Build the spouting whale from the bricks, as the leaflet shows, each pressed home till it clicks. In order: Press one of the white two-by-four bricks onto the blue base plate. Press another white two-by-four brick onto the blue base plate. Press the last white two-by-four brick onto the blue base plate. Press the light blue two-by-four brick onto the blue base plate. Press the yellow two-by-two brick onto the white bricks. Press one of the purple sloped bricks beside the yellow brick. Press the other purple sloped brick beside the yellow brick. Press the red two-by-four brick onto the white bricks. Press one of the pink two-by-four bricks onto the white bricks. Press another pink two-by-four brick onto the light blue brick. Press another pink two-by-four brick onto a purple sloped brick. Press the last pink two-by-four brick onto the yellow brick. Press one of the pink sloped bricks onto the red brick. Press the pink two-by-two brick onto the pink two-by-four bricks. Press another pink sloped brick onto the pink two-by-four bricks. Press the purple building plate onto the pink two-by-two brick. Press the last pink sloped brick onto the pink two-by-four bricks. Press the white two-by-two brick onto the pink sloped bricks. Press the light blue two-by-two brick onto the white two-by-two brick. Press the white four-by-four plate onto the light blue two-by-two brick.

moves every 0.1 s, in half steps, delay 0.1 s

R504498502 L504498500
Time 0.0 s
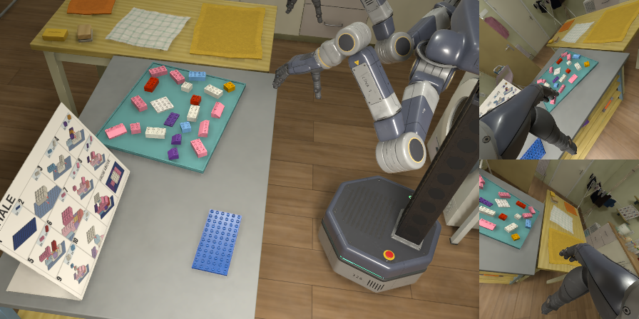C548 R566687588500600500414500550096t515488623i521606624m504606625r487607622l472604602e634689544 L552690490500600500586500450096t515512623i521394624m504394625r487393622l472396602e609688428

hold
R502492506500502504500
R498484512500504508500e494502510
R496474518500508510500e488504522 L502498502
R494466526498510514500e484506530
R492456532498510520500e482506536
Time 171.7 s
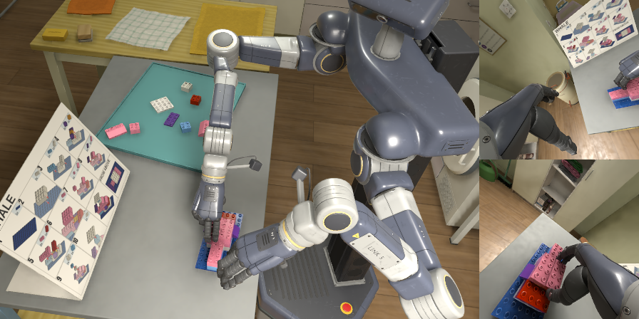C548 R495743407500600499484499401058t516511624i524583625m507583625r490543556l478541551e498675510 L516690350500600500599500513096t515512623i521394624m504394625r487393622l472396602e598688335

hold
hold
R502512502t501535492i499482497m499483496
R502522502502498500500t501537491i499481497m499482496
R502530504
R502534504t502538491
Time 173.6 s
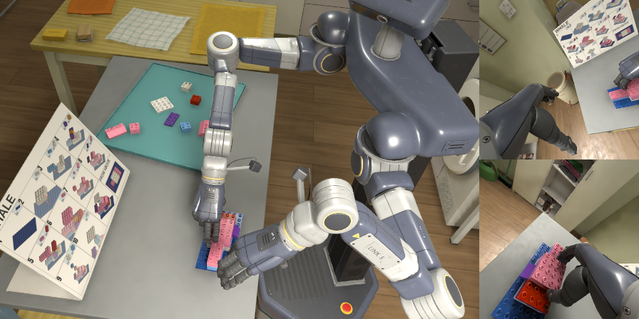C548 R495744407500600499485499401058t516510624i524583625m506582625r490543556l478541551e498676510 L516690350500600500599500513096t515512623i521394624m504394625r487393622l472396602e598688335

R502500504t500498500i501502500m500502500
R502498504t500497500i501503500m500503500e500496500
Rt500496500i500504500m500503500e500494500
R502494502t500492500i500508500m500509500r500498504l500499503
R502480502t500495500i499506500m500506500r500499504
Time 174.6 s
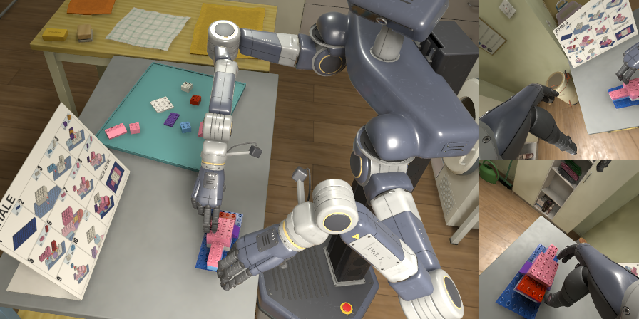C548 R494734413500600499485499401076t515501624i523592625m506592625r490541563l479539556e498670515 L516690350500600500599500513096t515512623i521394624m504394625r487393622l472396602e598688335

R489500606500498500500r500500502e516508596
R491506608502496500500l500500502e524514598
R489504606r500499501e532512596
R491508606500498500500r500499501l501500501e540518594
R489506606500496500500e546516590
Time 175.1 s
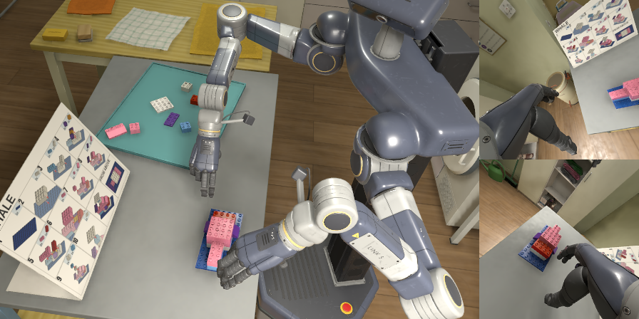C548 R491735442499600499487499401076t515501624i523592625m506592625r490541565l478539559e504671542 L515690350500600500599500513096t515512623i521394624m504394625r487393622l472396602e598688335

R489506606e552518582
R489506606502498498500e558518580
R489504608502498498500e562516572
R489504606e566520566
R489506606500496500500e566522556
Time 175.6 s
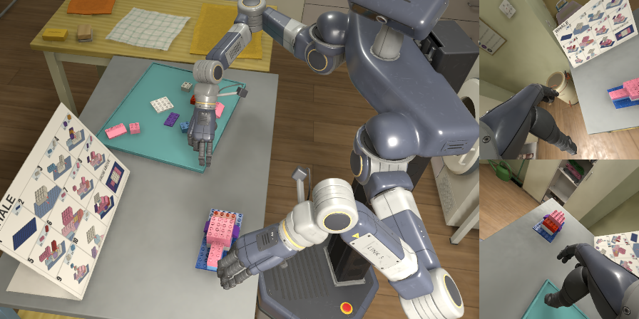C548 R488736472500600500490500401076t515501624i523592625m506592625r490540566l479539559e520676565 L515690350500600500599500513096t515512623i521394624m504394625r487393622l472396602e598688335

R489506606e564520546
R489506606502498500500e562518540
R489506604502498500500e558512534
R490508598502496500500e546506524
R490510582
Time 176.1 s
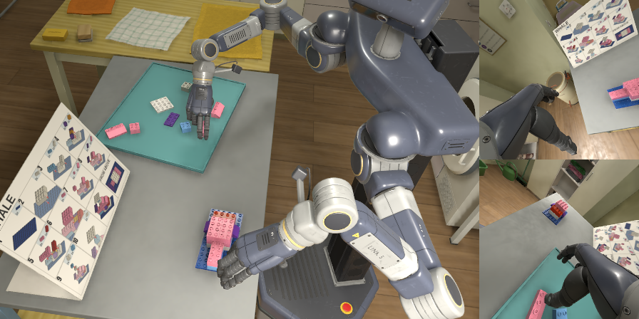C548 R484738501500600499492499400076t515501624i523592625m506592625r490540566l479539559e538682579 L515690350500600500599500513096t515512623i521394624m504394625r487393622l472396602e598688335

R494514562
R496518538
R500522518
R500518506
R500510500
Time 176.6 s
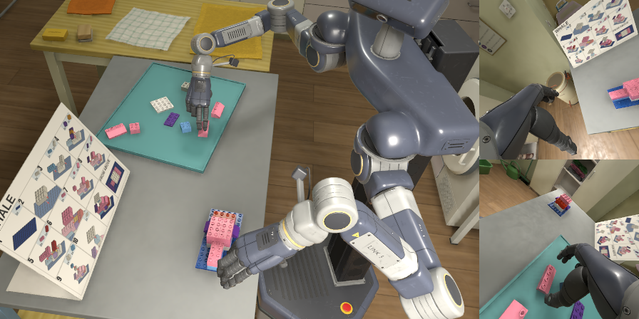C548 R483743513500600500493500400076t515501624i523592625m506592625r490540566l479539559e545685581 L515690350500600500599500513096t515512623i521394624m504394625r487393622l472396602e598688335

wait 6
R502500500
hold
hold
R502498500
R502502500
R502514500
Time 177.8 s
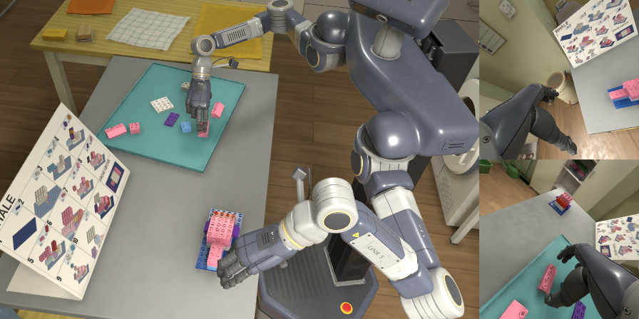C548 R483744513500600500493500400076t515501624i523592625m506592625r490540566l479539559e545686581 L515690350500600500599500513096t515512623i521394624m504394625r487393622l472396602e598688335

R502528500e500512498
R504538500e498514496
R504538502e498514496
R502524502e498512496
R502510500
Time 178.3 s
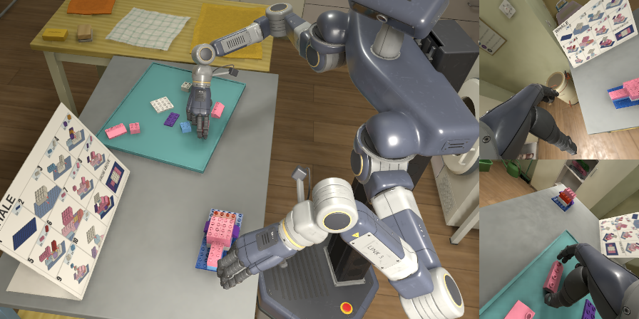C548 R483752513500600500493500400076t515501624i523592625m506592625r490540566l479539559e545689580 L515690350500600500599500513096t515512623i521394624m504394625r487393622l472396602e598688335

R502504500
hold
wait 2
Rt500506500i500494500m500495500
hold
Rt500506500i500494500m500495500
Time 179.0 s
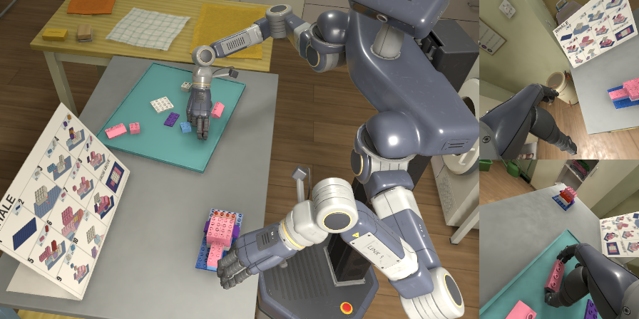C548 R483753513500600500493500400070t515504624i523589625m506589625r490540566l479539559e545690580 L515690350500600500599500513096t515512623i521394624m504394625r487393622l472396602e598688335

Rt500505500i500494500m500495500
Rt500505500i500495500m500495500
Rt500500501i500499500m500495500
Rt500504500i500498500m500498500
Rt501515499i500493500m500495499r500500498l500500498
Rt501526497i499489499m500491498r500500497
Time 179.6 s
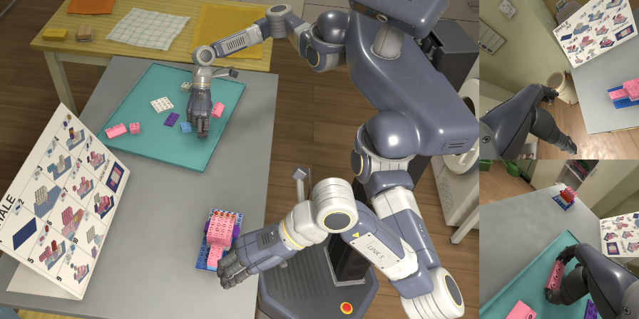C548 R483753513500600500493500400061t515508625i523584625m506584625r490540566l479539559e545690580 L515690350500600500599500513096t515512623i521394624m504394625r487393622l472396602e598688335

Rt501528496i499487499m500488498r500500497l501500497
R502490500i499485498m500486497r500500497
R502472500r500500497l501501498
R502456494500504500500t502527495r500500497l500500498
R506446482500514500500i499486499r500500497l500500498e502466508
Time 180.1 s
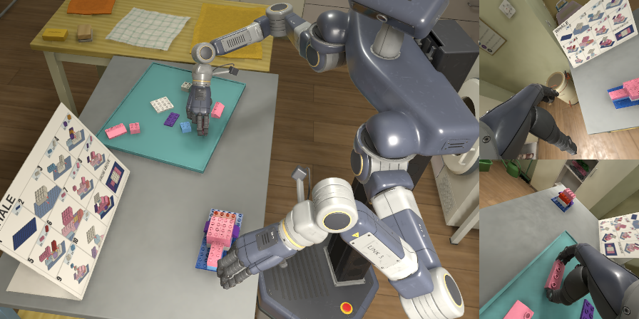C548 R483749513500600500493500400058t515510625i524583625m507583625r490540561l479540555e545689580 L515690350500600500599500513096t515512623i521394624m504394625r487393622l472396602e598688335

R510452464500526500500e500464506
R514468442500534500500r500501497l500501498e494468502
R516482430500536500500e482466496
R516490426500536500500e470456492
R516492426498538500500t503527496r500501499l500501499e458450482
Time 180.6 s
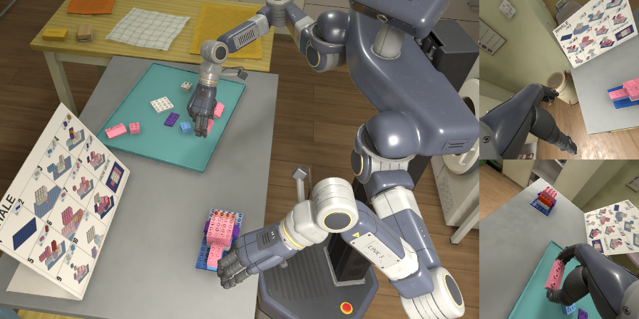C548 R486740499500600501466501406058t515510624i524583625m507583625r490541557l479540552e544680581 L515689350500600500599500513096t515512623i521394624m504394625r487393622l472396602e598688335

R518492426498538500500
R518490428498538500500
R520492428498538500500r499501499l500501499
R518492426500538500500
R516492426500538500500
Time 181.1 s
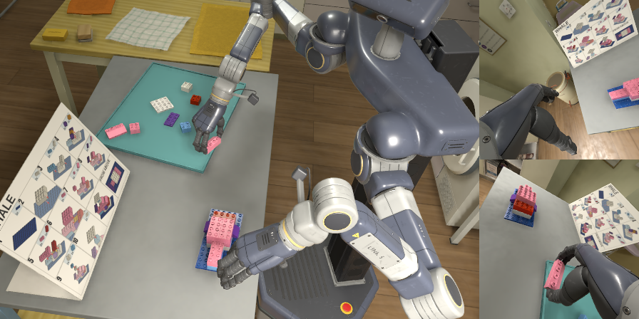C548 R490738478500600501435501424058t516510624i524583625m507583625r490542556l478542551e529668573 L515690350500600500599500513096t515512623i521394624m504394625r487393622l472396602e598688335

R514490428498538500500
R516490428498538500500e426526414
R516492428498538502500e428518398 Le498502500
R516492426500538502500e433518386
R516492426500538500500e443514380
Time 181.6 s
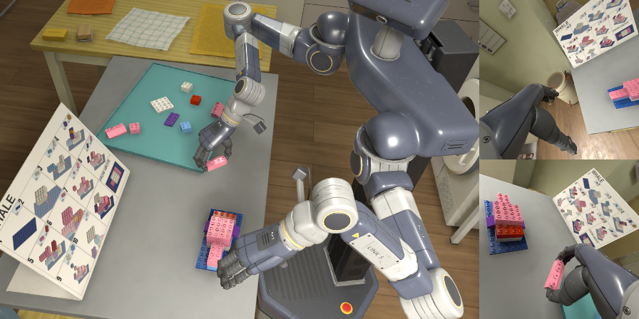C548 R494736457500600500413500451058t516510624i524583625m507583625r489542556l478542551e509675552 L515689350500600500599500513096t515512623i521394624m504394625r487393622l472396602e598688335

R516492428500538500500e457512374
R518492428500538500500e469510374
R518492428500536500500e481506376
R518492430500536500500e493506380
R518490428500536500500e503506384
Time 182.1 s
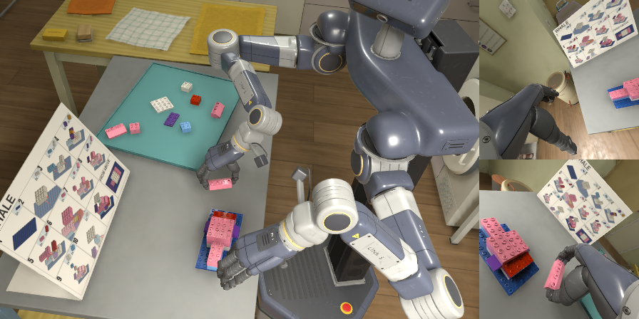C548 R498734436500600500401500485058t516510624i524583625m507583625r489542556l478542551e498678517 L515690350500600500599500513096t515512623i521394624m504394625r487393622l472396602e598688335

R518496432500534500500e511504394
R516500438498532502500
R514506452498526502500
R508514472500516500500
R504516488500510500500
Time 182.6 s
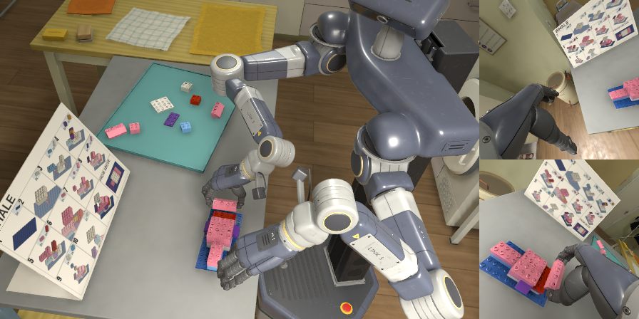C548 R502734419500600500401500515058t516510624i524583625m507583625r489542556l478542551e501681490 L516690350500600500599500513096t515512623i521394624m504394625r487393622l472396602e598688335

R502512498
hold
hold
R502500502
hold
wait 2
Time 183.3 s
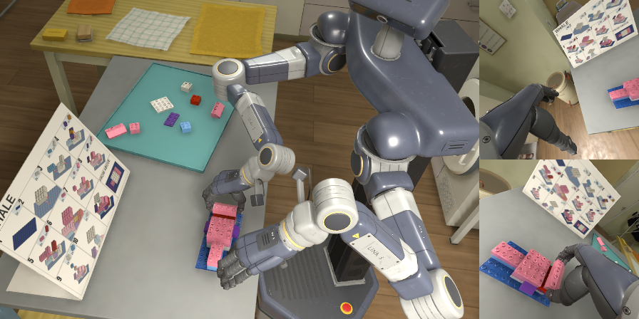C548 R502737418500600500402500517058t516510624i524583625m507583625r489542556l478542551e502682487 L515690350500600500599500513096t515512623i521394624m504394625r487393622l472396602e598688335

hold
R502498504
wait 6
R500512502
R498524502498502500500
R498528500
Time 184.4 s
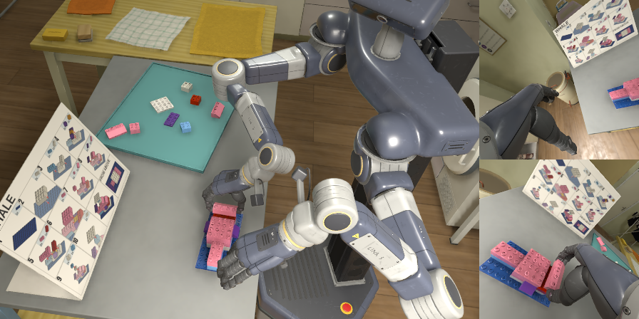C548 R502738418500600500402500517058t516510624i524583625m507583625r489542556l478542551e502683487 L515690350500600500599500513096t515512623i521394624m504394625r487393622l472396602e598688335

R500526498e502508498
R502518498
R502508502
R502504502
hold
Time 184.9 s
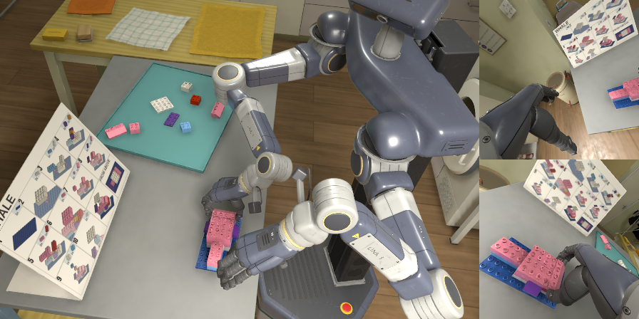C548 R501744418500600499402500518058t516510624i524583625m507583625r489542556l478542551e503686487 L515690350500600500599500513096t515512623i521394624m504394625r487393622l472396602e598688335

hold
Rt501528496m499487498r500501500
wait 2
R502512502500500498500t502535493i499482498m500483497
R502522504t502537491i499481497m500483496
R502528504m500482496
R502532502
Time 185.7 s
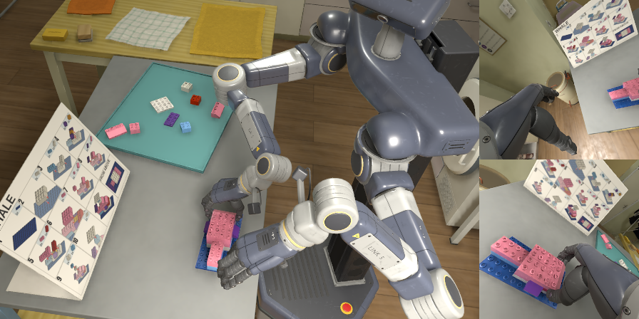C548 R501745418500600499402500518058t515510624i524582625m506583625r490543556l478542551e503686487 L516690350500600500599500513096t515512623i521394624m504394625r487393622l472396602e598688335

R502534502500498494500
hold
R504522504
R504514502504500500500
R504508502
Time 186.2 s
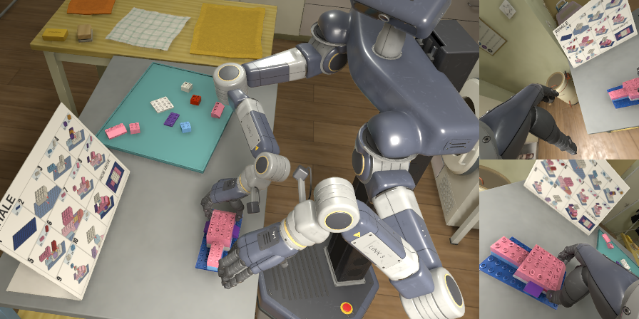C548 R501745418501600498402502518057t515509624i524581625m506581624r490543556l478542551e503687488 L516690350500600500599500513096t515512623i521394624m504394625r487393622l472396602e598688335

R506504504502498502500e500494496
R504504504
hold
hold
hold
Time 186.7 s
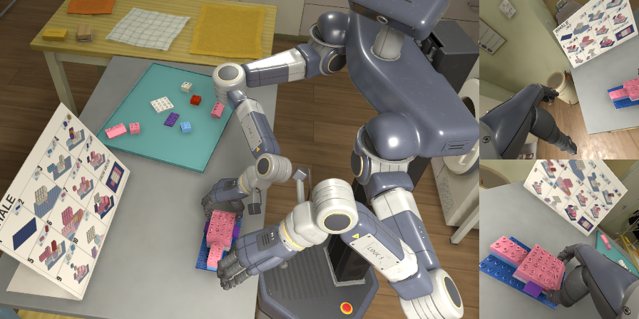C548 R501745418500600499402500518058t515509624i524582625m507582625r490543556l478542551e503686487 L515690350500600500599500513096t515512623i521394624m504394625r487393622l472396602e598688335

R504502502t502529496i499486499m499487498
Rt500510500i500495500m500495500
R504500502t500499500i500501500m500501500
Rt500498500i500502500m500502500
R502498502t500497500i500503500m500503500
R502494502t500496500i500503500m500503500
R502480502t500493500i500507500m500507500r500498503l501498503
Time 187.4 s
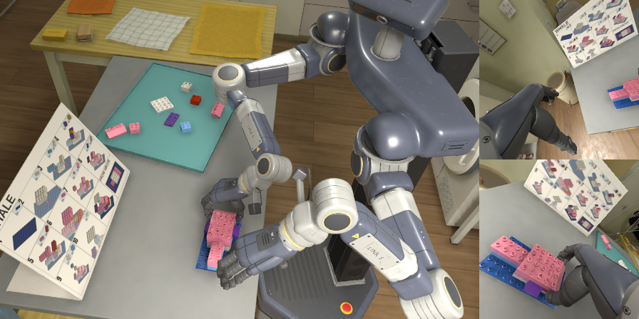C548 R501745418500600500402500518064t515506624i524585625m506585625r490543556l478542551e503686487 L515690350500600500599500513096t515512623i521394624m504394625r487393622l472396602e598688335

R500464504500502500500t500496500i500505500m500504500r501497504l501497504
R492452514500506500500t500499500r500498506l500499503
R480450528500512500500l500499502e490468518
R460468552500520500500t500501500l500500502e484456538
R442488574500526500500t500501500r500500502e482468556
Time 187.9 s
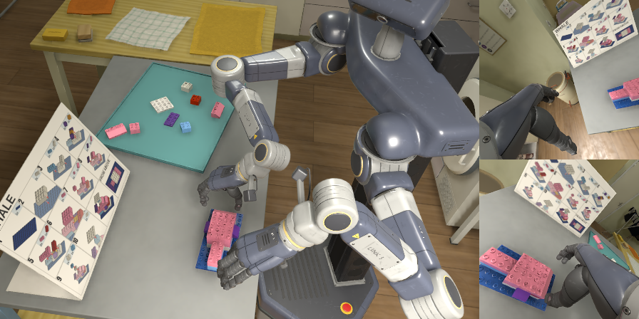C548 R498734422500600499403500525073t515502624i524591625m506590625r490540562l478540555e502681489 L516690350500600500599500513096t515512623i521394624m504394625r487393622l472396602e598688335

R434500584500528500500r500500502l501500502e484490568
R432504584500528500500r500500502e488502570
R432504584500528500500r500500502l500500502e492502568
R432504584500528500500l500500502e496504562
R432504584500528500500r500500501e500504560
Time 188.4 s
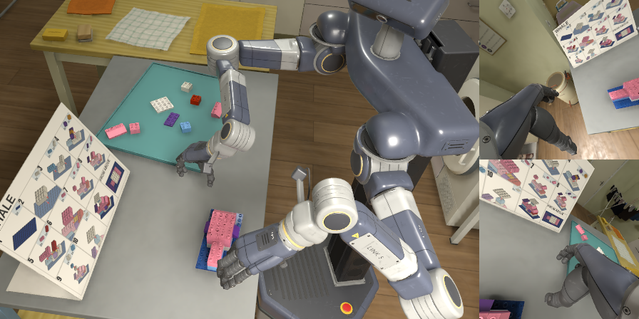C548 R479735445500600499413501550073t515503624i524591625m506590625r490540565l478539558e498677507 L515690350500600500599500513096t515512623i521394624m504394625r487393622l472396602e598688335

R434506584500528500500e500502556
R434506586502528500500e502498548
R432504586502528500500e504500542
R432502584500528502500e506500540
R434506584500528502500e506504534
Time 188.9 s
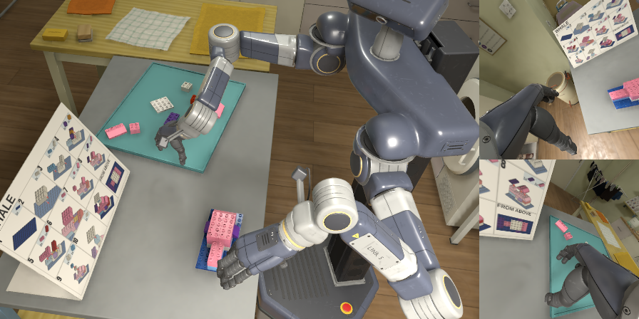C548 R460736468501600500430501571073t515503624i524591625m506590625r490540566l478539559e498677523 L515689350500600500599500513096t515512623i521394624m504394625r487393622l472396602e598688335

R434506584500528500500e506506528
R432504584500528500500e504500520
R432506584500530502500e504500514
R434504584500530502500e502502506
R436504582500528500500
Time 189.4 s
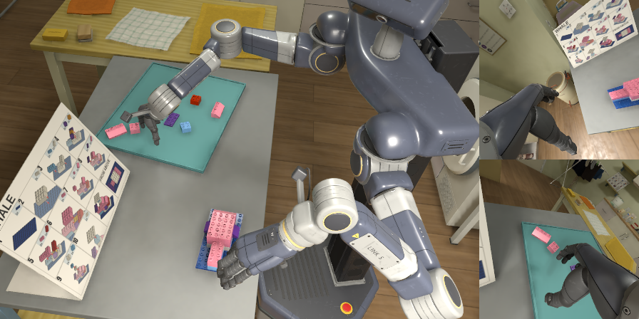C548 R441738491500600499452501588073t515503624i524591625m506590625r490540566l478539559e500678530 L515690350500600500599500513096t515512623i521394624m504394625r487393622l472396602e598688335

R438506578502526500500
R448508564500522502500
R462512550500516502500
R476518532502510502500
R490522518502506500500
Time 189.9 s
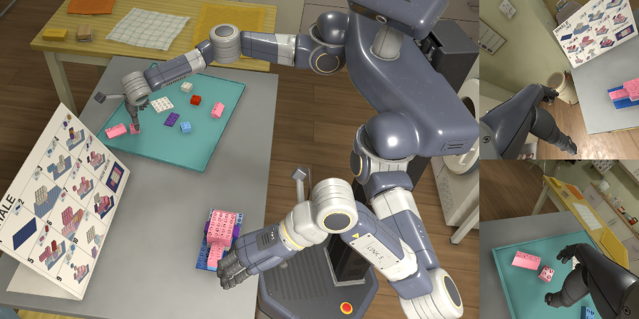C548 R426741509501600500471501596073t515503624i524591625m506590625r490540566l478539559e499680527 L515690350500600500599500513096t515512623i521394624m504394625r487393622l472396602e598688335

R498518506500504500500
R502510502
hold
hold
hold
R500504502t500510500i500490500m500492500
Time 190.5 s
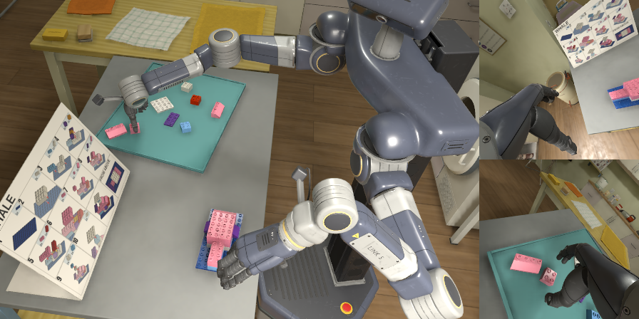C548 R425744510501600500474500597073t515503624i524591625m506590625r490540566l478539559e499682525 L515690350500600500599500513096t515512623i521394624m504394625r487393622l472396602e598688335

R500510502t500514500i500487500m500488500
R500518502500500502500t500513500i500487500m500488500
R500522502500502502500t500504500i499498500m500499500
R500524502t500511499i499495500m500495499r500500498l501500499
R502524502t500499500i500499500m500499500r501500500l501500501
